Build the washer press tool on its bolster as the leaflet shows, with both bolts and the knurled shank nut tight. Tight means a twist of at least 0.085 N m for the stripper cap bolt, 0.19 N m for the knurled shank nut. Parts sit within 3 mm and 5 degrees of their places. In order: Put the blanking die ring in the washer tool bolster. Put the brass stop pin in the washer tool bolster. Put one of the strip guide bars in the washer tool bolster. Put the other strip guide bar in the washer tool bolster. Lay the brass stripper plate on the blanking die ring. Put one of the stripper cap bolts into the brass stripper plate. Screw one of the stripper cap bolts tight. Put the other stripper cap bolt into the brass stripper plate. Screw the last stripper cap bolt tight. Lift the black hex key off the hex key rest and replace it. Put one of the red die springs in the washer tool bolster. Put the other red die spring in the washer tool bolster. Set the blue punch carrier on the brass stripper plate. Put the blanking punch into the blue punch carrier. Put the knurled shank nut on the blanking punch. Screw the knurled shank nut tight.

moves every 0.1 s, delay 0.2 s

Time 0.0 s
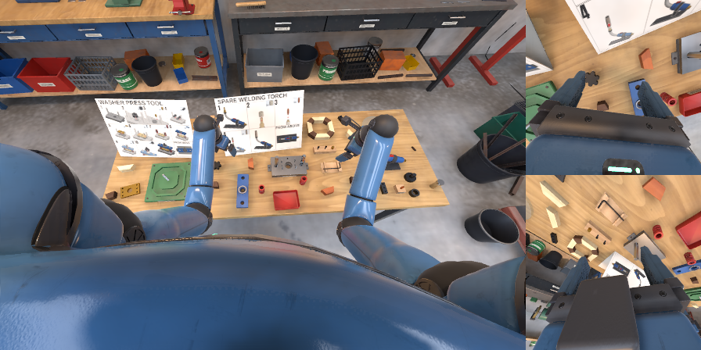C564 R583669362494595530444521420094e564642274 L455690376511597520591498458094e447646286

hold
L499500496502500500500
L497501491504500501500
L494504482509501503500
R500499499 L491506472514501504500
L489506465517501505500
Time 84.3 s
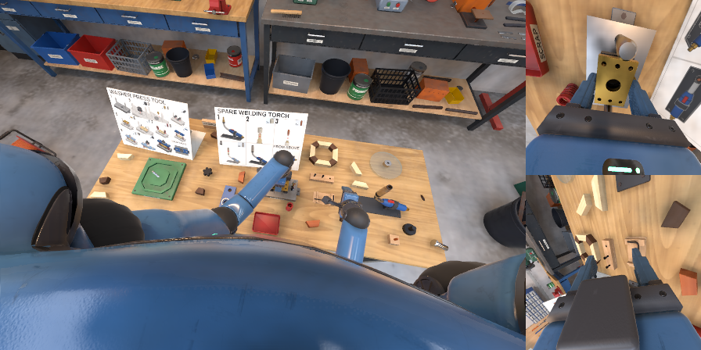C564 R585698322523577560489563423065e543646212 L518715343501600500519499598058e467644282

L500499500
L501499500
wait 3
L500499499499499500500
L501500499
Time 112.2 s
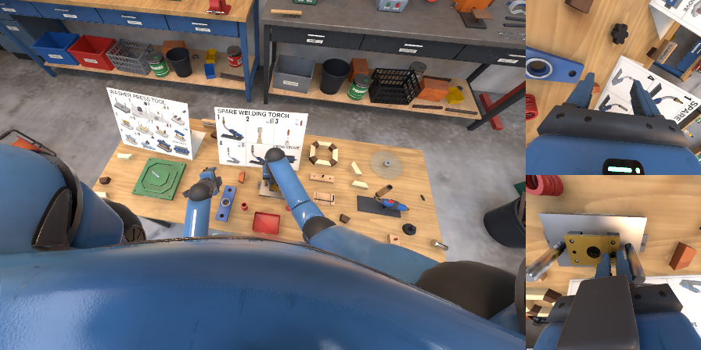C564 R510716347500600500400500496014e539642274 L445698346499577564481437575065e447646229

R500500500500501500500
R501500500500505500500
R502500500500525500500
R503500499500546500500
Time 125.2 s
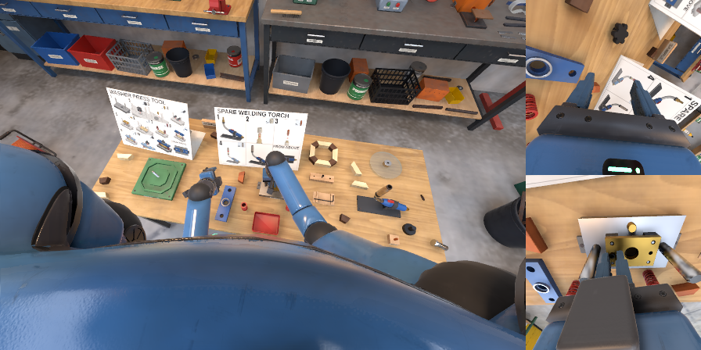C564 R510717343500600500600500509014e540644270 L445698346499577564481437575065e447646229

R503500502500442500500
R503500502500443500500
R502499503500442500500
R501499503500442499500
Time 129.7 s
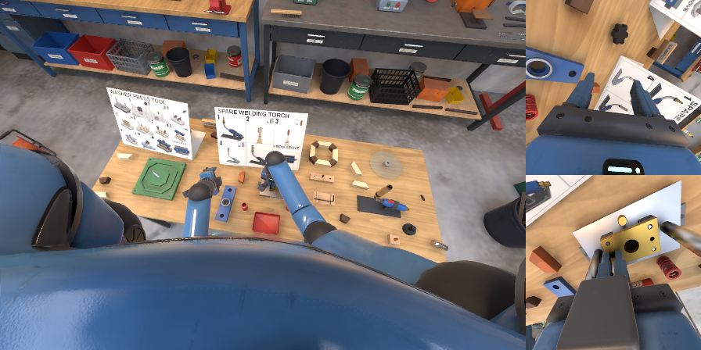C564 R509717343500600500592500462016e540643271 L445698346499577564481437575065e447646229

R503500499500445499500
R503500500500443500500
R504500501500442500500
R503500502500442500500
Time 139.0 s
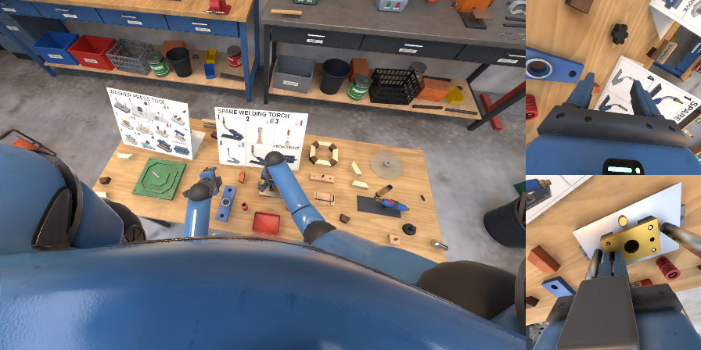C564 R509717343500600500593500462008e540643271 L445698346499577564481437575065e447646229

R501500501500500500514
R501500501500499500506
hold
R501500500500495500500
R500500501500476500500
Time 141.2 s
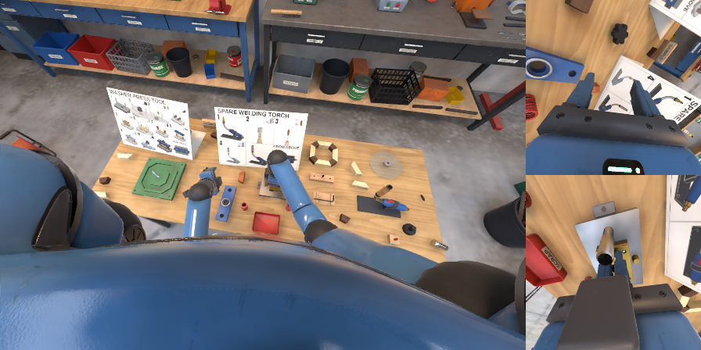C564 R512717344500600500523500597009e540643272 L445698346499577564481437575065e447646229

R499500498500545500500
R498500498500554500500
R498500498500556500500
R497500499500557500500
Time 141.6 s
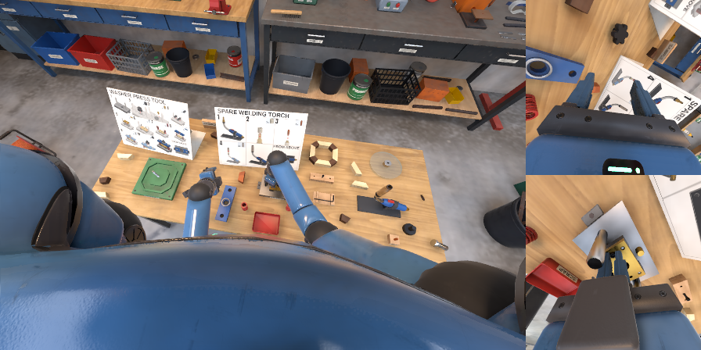C564 R512717344500600500564500577009e540643271 L445698346499577564481437575065e447646229

R497500499500557500500
R497500500500557500500
R497500500500553500500
R498500500500533500500
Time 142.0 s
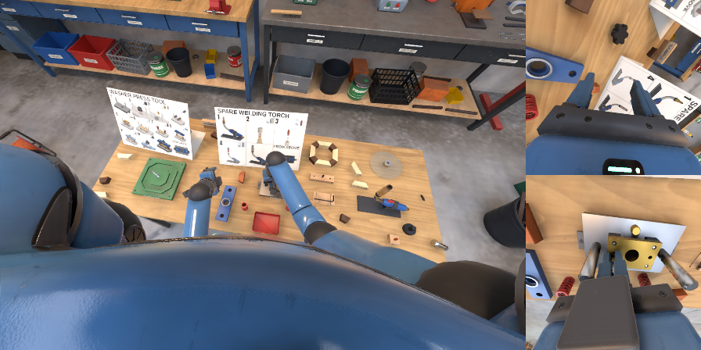C564 R510717343500600500600500501009e540644271 L445698346499577564481437575065e447646229

R499500500500512500500
hold
hold
R500500500500500500514
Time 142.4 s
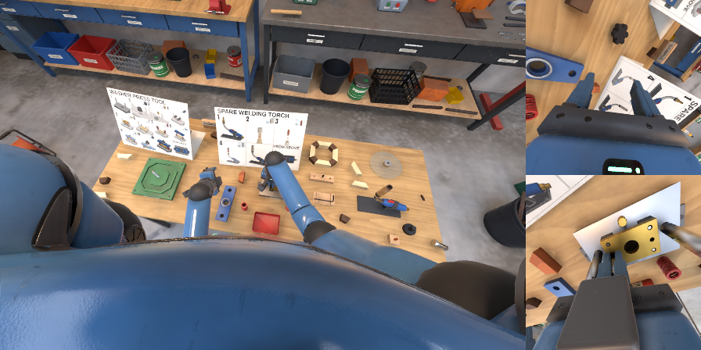C564 R509717343500600500592500461008e540643271 L445698346499577564481437575065e447646229

R500500500500500500505
hold
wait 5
R500495499
R500490499
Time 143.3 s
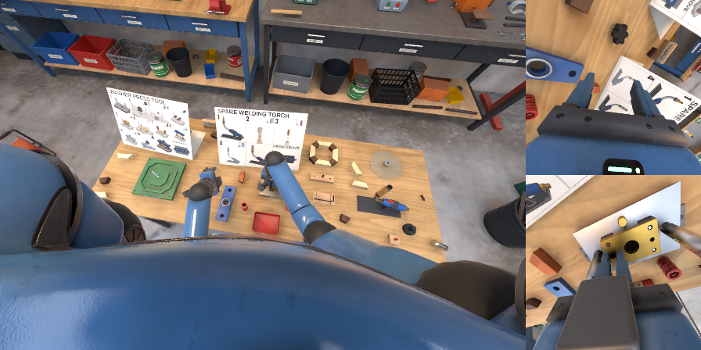C564 R509717343500600500592500461013e540643271 L445698346499577564481437575065e447646229

R501483500
R501476500
R500470500
R500469500
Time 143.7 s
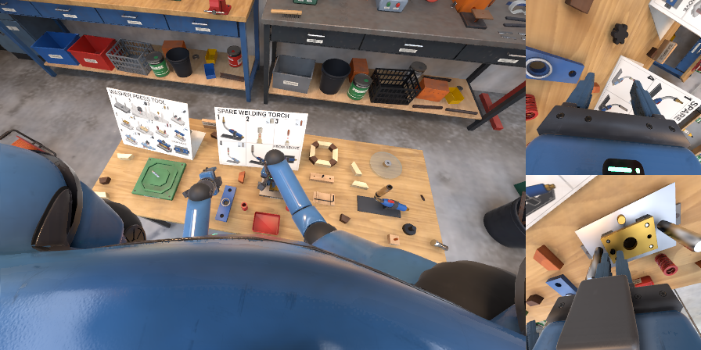C564 R510711343500600500592500461013e540644270 L445698346499577564481437575065e447646229

R500477500
R500487500
R499494500
hold
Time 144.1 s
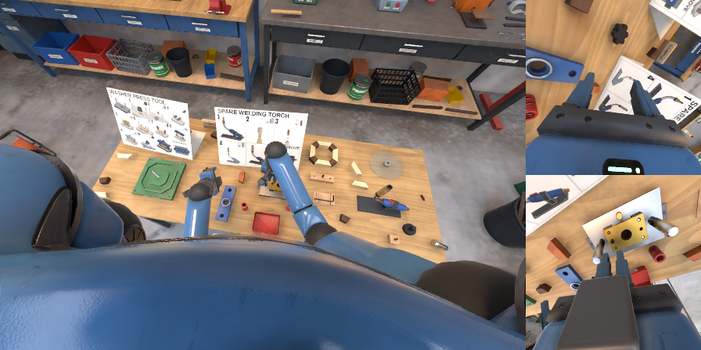C564 R510700343500600500592500461013e540644269 L445698346499577564481437575065e447646229

R500500500
hold
R501499500500499500537
R501496500
R503492501501497501500
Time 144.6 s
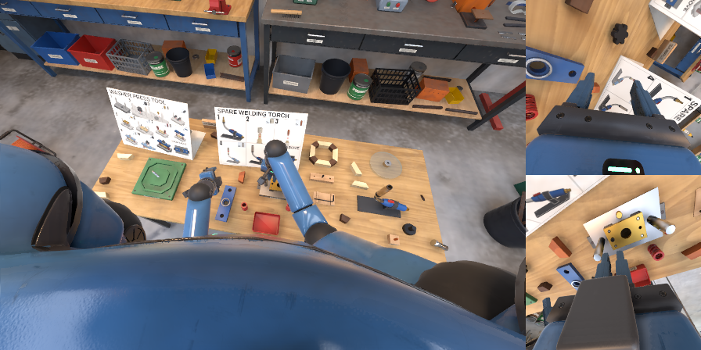C564 R509699343500600500592500461013e540644269 L445698346499577564481437575065e447646229

R511491504505490501500
R522492507509481501500
R534498510513471499500
R543505513517463497500
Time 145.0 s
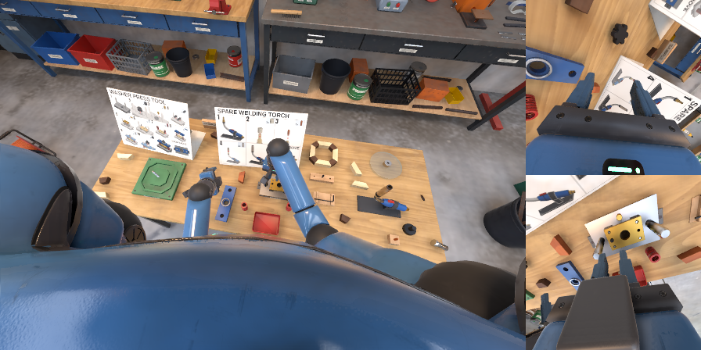C564 R513696344499600505596503472038e543645266 L445698346499577564481437575065e448646229

R548509514518459493500
R551511514517457489500
R550512512510458487500
R549512510502459485500
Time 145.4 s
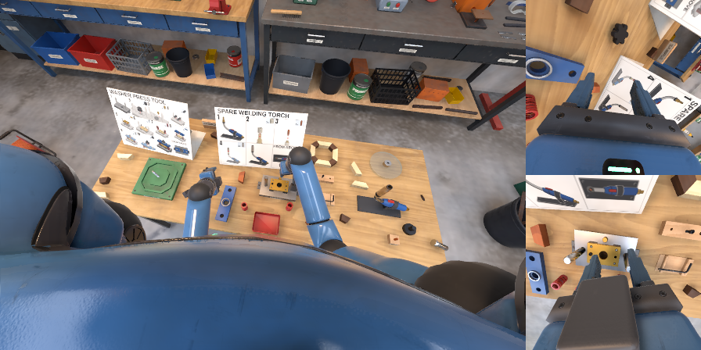C564 R532698350496596528596496529050e550649255 L445698346499577564481437575065e447646229

R549512509493459485500
R549513508486459486500
R546512507484461489500
R542510505484464493500
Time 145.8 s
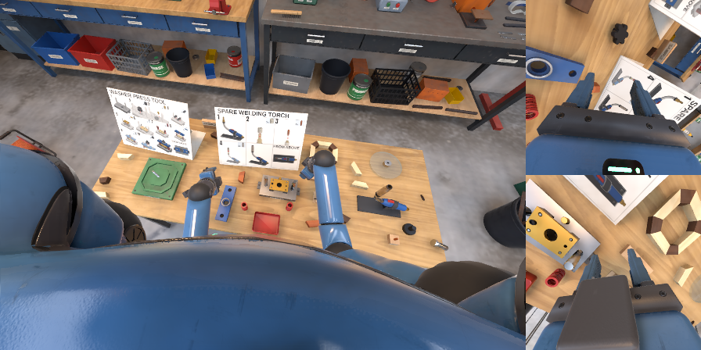C564 R555704354498597524556482581050e554647263 L445698346499577564481437575065e447646229

R532507503488472497500
R520504501492482499500
R510501500496491499500
hold
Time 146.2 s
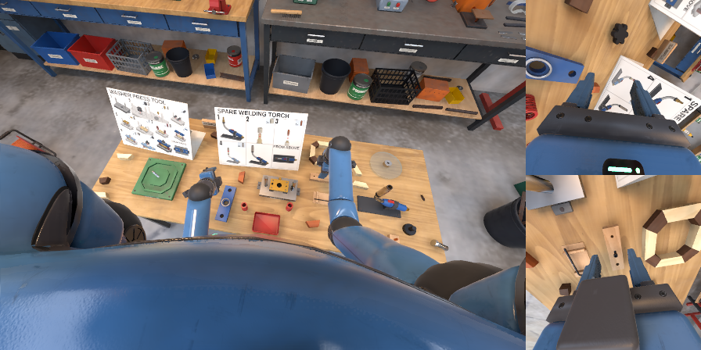C564 R570708356499600504514496599050e558642275 L445698346499577564481437575065e447646229

hold
hold
R500504500500500500475
R500509500
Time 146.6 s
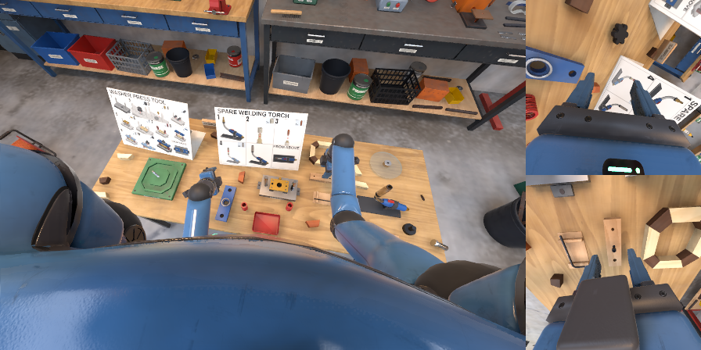C564 R572708356500600500506500600050e560641278 L445698346499577564481437575065e447646229

R500514500
R500518499
R500518500
R500515500
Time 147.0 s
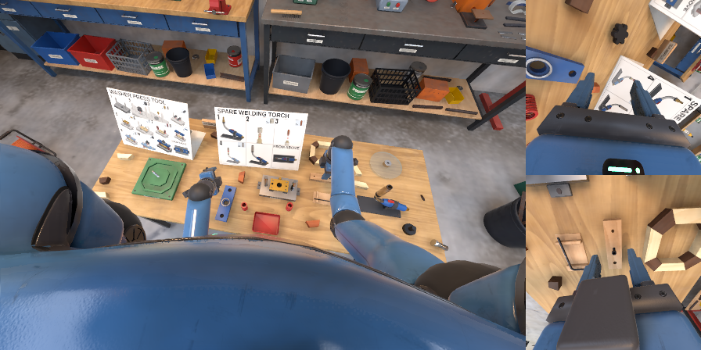C564 R572712356500600500506500600050e560641278 L445698346499577564481437575065e447646229

R500510500
R500506500
hold
hold
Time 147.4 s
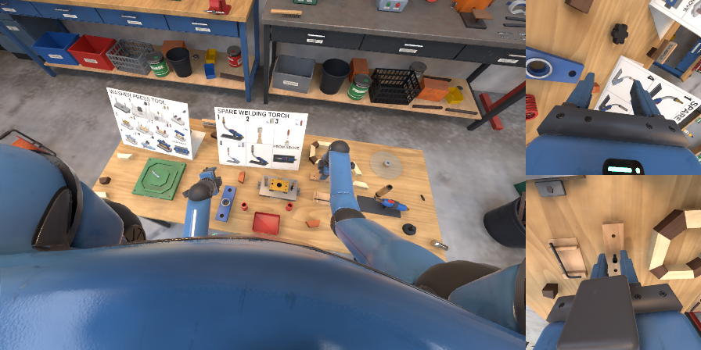C564 R572719356500600500506500600025e560640280 L445698346499577564481437575065e447646229

hold
R499500500500500499475
hold
hold
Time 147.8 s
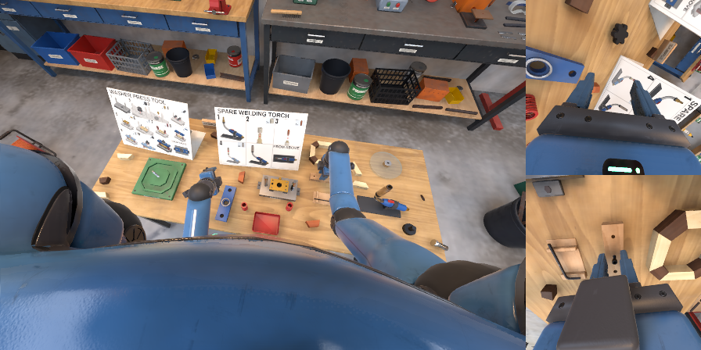C564 R572719356500600500506500600025e560640280 L445698346499577564481437575065e447646229

hold
hold
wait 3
R500493500
R500486499500499500500
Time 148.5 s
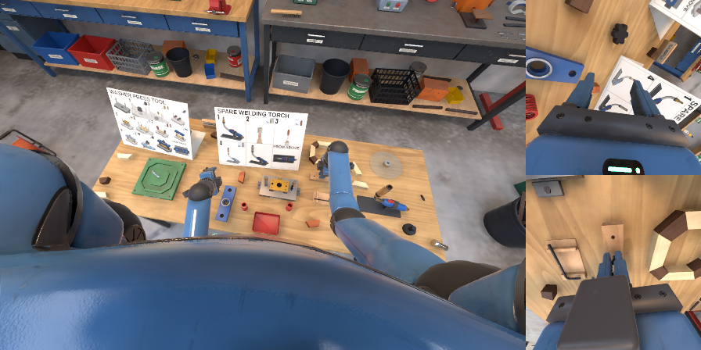C564 R572720356500600500506500600009e560640280 L445698346499577564481437575065e447646229

R498476499502496500500
R494466499504492499500
R488462497507484498500
R482462496510476497500
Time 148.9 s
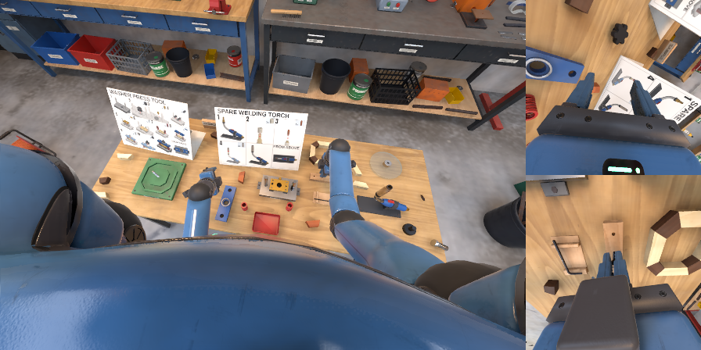C564 R572713356500600502503498600009e559641277 L445698346499577564481437575065e447646229

R474462494514468495500
R466463492516462493500
R460469489512459493500
R456477486505458493500
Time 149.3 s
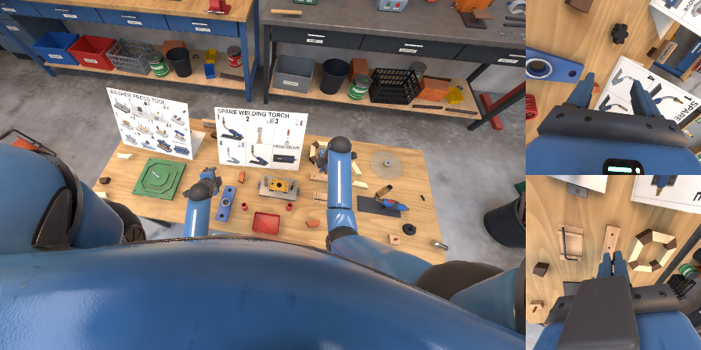C564 R562694354502598521461481590009e554648260 L445698346499577564481437575065e447646229

R453489483496458493500
R452501480489459492500
R456513481485461493500
R462523483484465494500
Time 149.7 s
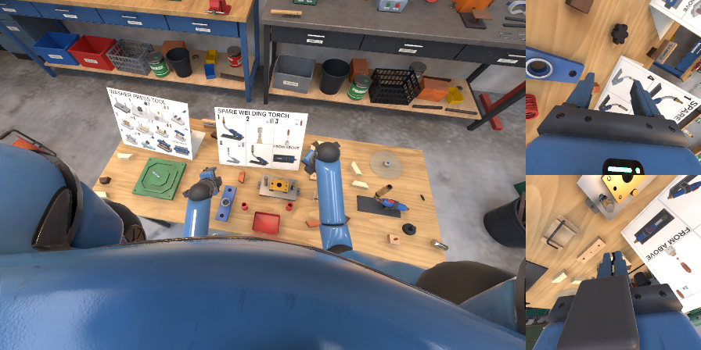C564 R543686347498597524414486549009e551648257 L445698346499577564481437575065e447646229

R473526487487473496500
R483527491492483498500
R492526495496491499500
R498523498
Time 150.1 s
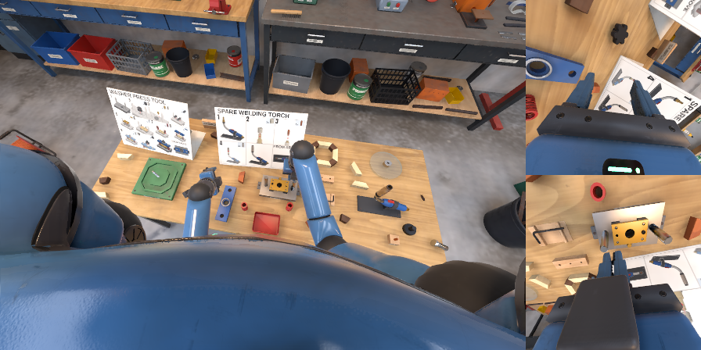C564 R529695341500600504400499509009e548647262 L445698346499577564481437575065e447646229

R500517500
R500511500
R500505500
hold
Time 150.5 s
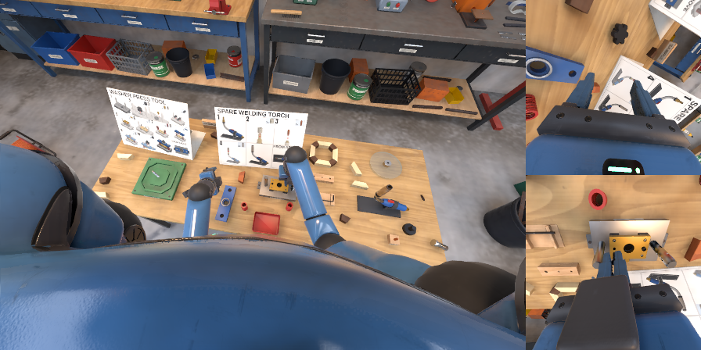C564 R527705340500600500400500501009e547647263 L445698346499577564481437575065e447646229

hold
hold
hold
R500501500
R500503500
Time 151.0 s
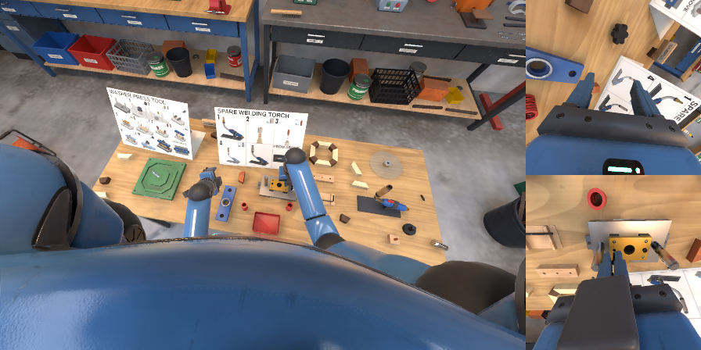C564 R527706340500600500400500501009e547647262 L445698346499577564481437575065e447646229

R500504500
R500505500
R500505500
R500504500
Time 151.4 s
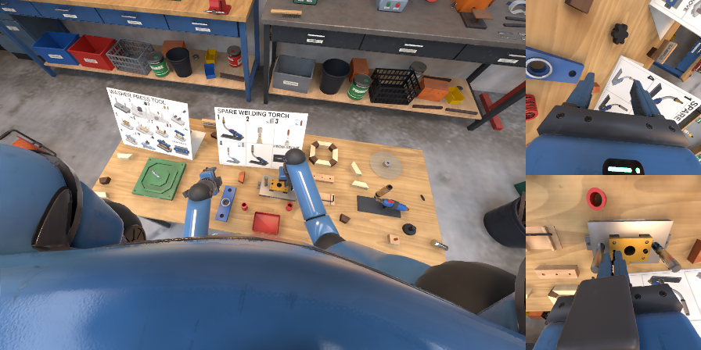C564 R527708340500600500400500501009e547647262 L445698346499577564481437575065e447646229

R500503500
R500503500
R500504500
R500505500
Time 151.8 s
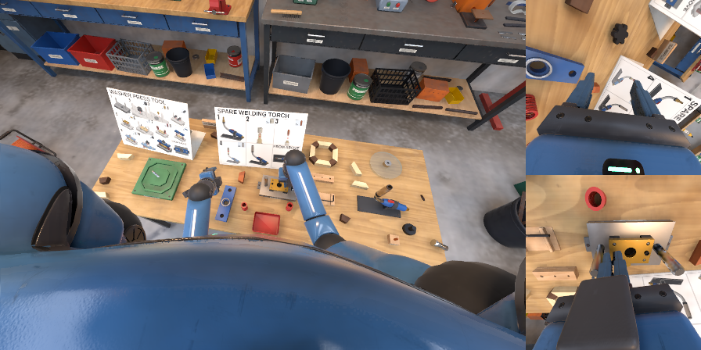C564 R527710340500600500400500501009e547647263 L445698346499577564481437575065e447646229

R500505500
R500505500
R500505500
R500505499
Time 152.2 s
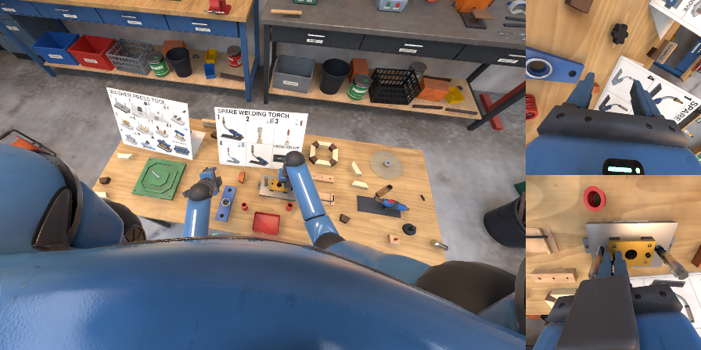C564 R527712340500600500400500501009e547647263 L445698346499577564481437575065e447646229

R500505499
R500505500
R500505500
R500505500
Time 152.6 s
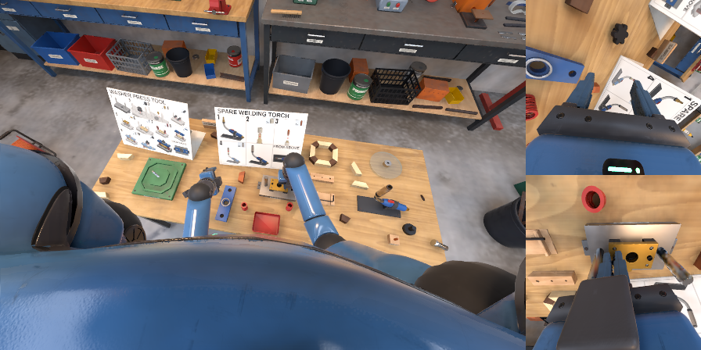C564 R527714340500600500400500501009e547647263 L445698346499577564481437575065e447646229

R500504500
R500502500
hold
hold
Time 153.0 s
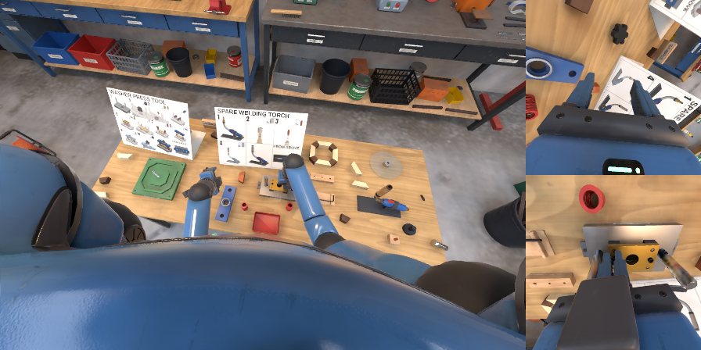C564 R527716340500600500400500501008e547647263 L445698346499577564481437575065e447646229

R499501500499521500500
R498500501500543500500
R497500502500551500500
R498500502500551500500
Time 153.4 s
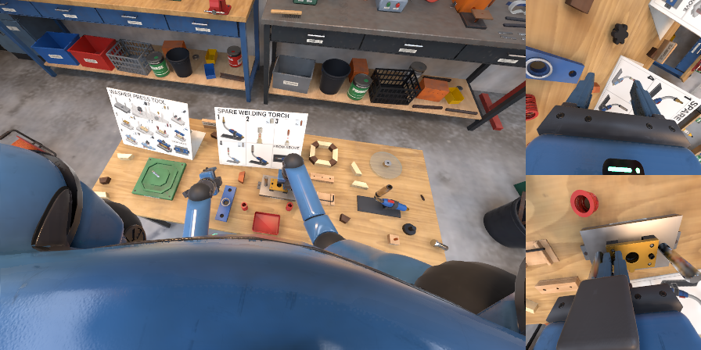C564 R526716340500600500403500523008e547647264 L445698346499577564481437575065e447646229

R498500503500551500500
R499500503500551500500
R499500503500552500500
R500500504500552500500
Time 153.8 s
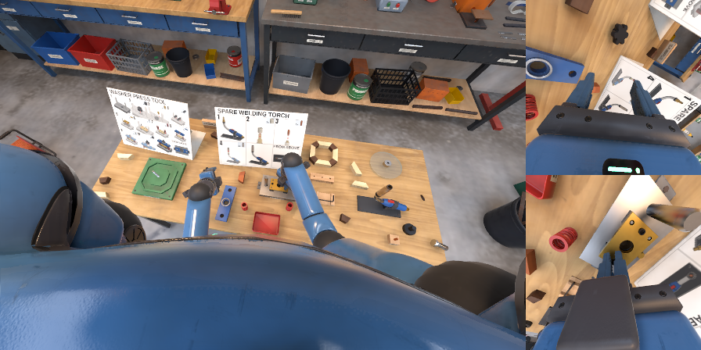C564 R525716341500600500447500585008e546646265 L445698346499577564481437575065e447646229

R501500504500551500500
R502500503500551500500
R502500503500551500500
R503500503500550500500
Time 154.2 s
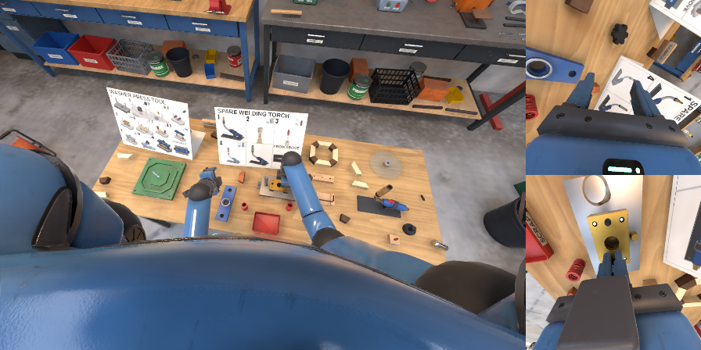C564 R525716342500600500523500597008e546646266 L445698346499577564481437575065e447646229

R503500502500550500500
R504500502500551499500
R504500501500551500500
R504500500500551500500
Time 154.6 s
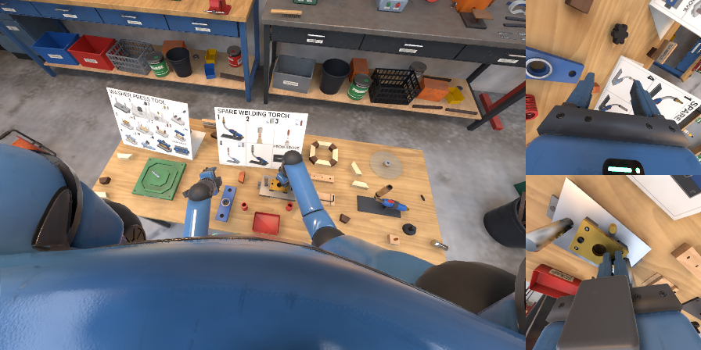C564 R526716344500600500590500544008e546645267 L445698346499577564481437575065e447646229

R504500499500551500500
R504500499499547500500
R502500499499529500500
R501500499500510500500
